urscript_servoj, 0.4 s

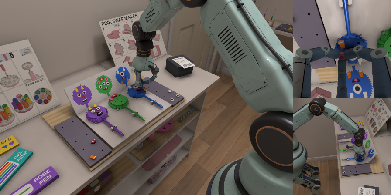R joints 23 41 84 4 48 -68, 511 -225 80, -1 0 -100, 74 68 -1, 10, tips 0 -14 132, 11 6 132, -11 6 132. Torso joints 272. Base. Camera 60 393 606, 44 -65 -62, -80 -59 4
servoj([0.3989, 0.7133, 1.4723, 0.0641, 0.8359, -1.1819])
rq_move(237)
set_thumb([0.000, -0.014, 0.132])
set_index([0.011, 0.006, 0.132])
set_middle([-0.011, 0.006, 0.132])
set_torso([0.272])
set_base([0.000, 0.000, 0.0000])

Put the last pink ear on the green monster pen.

servoj([0.2428, 0.7297, 1.4262, 0.0439, 0.8588, -1.0130])
rq_move(255)
set_thumb([0.000, -0.010, 0.129])
set_index([0.005, 0.003, 0.127])
set_middle([-0.005, 0.003, 0.128])
